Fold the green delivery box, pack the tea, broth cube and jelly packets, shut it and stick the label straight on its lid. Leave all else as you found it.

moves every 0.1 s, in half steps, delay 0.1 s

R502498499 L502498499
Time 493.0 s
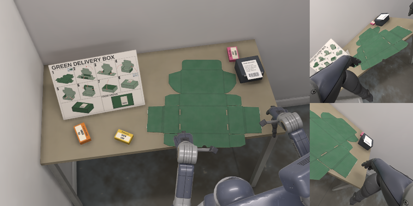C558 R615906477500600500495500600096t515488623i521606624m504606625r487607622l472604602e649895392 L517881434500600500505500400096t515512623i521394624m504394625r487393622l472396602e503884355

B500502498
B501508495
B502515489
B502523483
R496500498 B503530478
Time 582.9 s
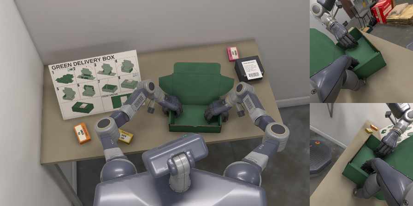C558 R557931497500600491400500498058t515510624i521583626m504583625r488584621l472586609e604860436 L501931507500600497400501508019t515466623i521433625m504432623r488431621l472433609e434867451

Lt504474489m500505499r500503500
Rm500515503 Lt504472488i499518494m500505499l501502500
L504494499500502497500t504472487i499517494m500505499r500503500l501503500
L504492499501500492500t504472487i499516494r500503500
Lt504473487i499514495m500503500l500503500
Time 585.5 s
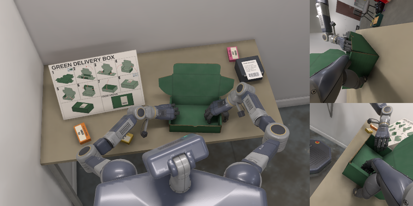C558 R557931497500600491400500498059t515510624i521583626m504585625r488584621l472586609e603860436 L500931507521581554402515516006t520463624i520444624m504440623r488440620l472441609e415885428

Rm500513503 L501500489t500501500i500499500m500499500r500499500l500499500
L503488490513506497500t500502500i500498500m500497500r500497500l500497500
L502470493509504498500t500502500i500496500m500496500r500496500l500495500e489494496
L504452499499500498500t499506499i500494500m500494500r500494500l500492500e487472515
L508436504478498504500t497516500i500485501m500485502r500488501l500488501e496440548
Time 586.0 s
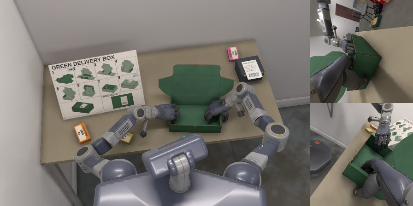C558 R557931497500600491400500498059t515510624i521583626m504584625r488584621l472586609e604860436 L500926506522580556403514519014t520468624i520440624m504437623r488437620l473437609e413884428

L514424505458496507500t496522500i500478501m500477502r500480501l498480501e511418570
L508426501451484505500t497525500i500474501m500475502r500475501l498476498
Rm500513504 L500438493452472499500t498518500i500481500m500482500r500483500l500482497
L489452486455462494500m500493500r500490500l502490497
L485462481457456490500t499504500
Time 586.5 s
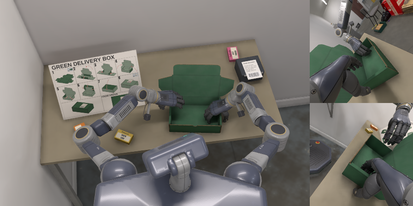C558 R557931497500600491400500498059t515510624i521583626m504584625r488584621l472586609e604860436 L501907503515597520402516493076t516498625i521408626m504406625r488408622l472406608e413864441

L481468479459454489500r500498500e474472492
L480468480460452490500i500499500
L478470484463450491500
L474470492470450493500
L464474505484446499500e465452481
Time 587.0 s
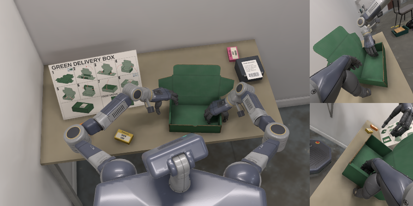C558 R557931497500600491400500498058t515510624i521583626m504583625r488584621l472586609e604860436 L496898498520598495415514449078t515500624i521407626m504407625r488406622l473406608e406858438

L455476517496440505500
L453478521500438507500
L453480524503438508500
Rm501514503 L456482531503440508500
L463486544502446506500e512468516
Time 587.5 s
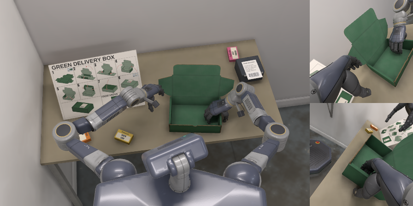C558 R557931497501600491400500498058t515510624i521583626m504583625r488584621l472586609e604860436 L482891504515599504461510408078t515500624i521407626m504407625r488406622l473406608e399842434

Re490510503 L479500574500462500500e530488532
L495514595499476496500e547512545
L520528575499486496500e547520542
L540534540499490496500
Rm500514503 L540526500500494497500
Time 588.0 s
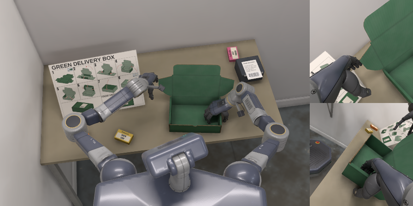C558 R557931497500600491400500498058t515510624i521583626m505583625r488584621l472586609e603860436 L482895522515599507483510402078t515500624i521407626m504407625r488406622l473407608e407842442

L530516467502496499500
L515506441502498499500
Rm500514503 L508500426503500498500i501500500e473502478
L520502424504500499500e481500485
L539504432506500501500
